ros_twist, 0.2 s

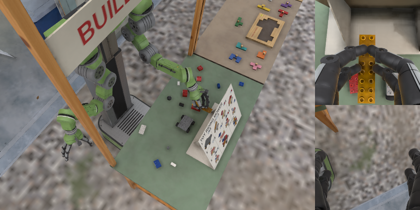R 158 -502 144, 20 -29 -94, -20 -95 24, 126, tips 18 -74 147, 18 74 147, -18 74 147, -18 -74 147. L 574 155 149, 61 4 -79, 6 -100 0, 0, tips 18 6 146, 18 -7 146, -18 -18 147, -18 16 147. Base. Camera 759 -557 1387, -29 39 -87, 80 60 0

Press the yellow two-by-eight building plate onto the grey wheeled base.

right_twist: {linear: {x: 0.000, y: 0.000, z: 0.000}, angular: {x: 0.00, y: 0.00, z: 0.00}}
right_gripper: {position: 0.126}
right_thumb: {thumb_x: 0.000, thumb_y: 0.000, thumb_z: 0.000}
right_index: {index_x: 0.000, index_y: 0.000, index_z: 0.000}
right_middle: {middle_x: 0.000, middle_y: 0.000, middle_z: 0.000}
right_ring: {ring_x: 0.000, ring_y: 0.000, ring_z: 0.000}
left_twist: {linear: {x: -0.046, y: -0.216, z: -0.070}, angular: {x: 0.00, y: 0.00, z: 0.00}}
left_gripper: {position: 0.000}
left_thumb: {thumb_x: 0.000, thumb_y: 0.000, thumb_z: 0.000}
left_index: {index_x: 0.000, index_y: 0.000, index_z: 0.000}
left_middle: {middle_x: 0.000, middle_y: 0.000, middle_z: 0.000}
left_ring: {ring_x: 0.000, ring_y: 0.000, ring_z: 0.000}
cmd_vel: {linear: {x: 0.000, y: 0.000}, angular: {z: 0.00}}
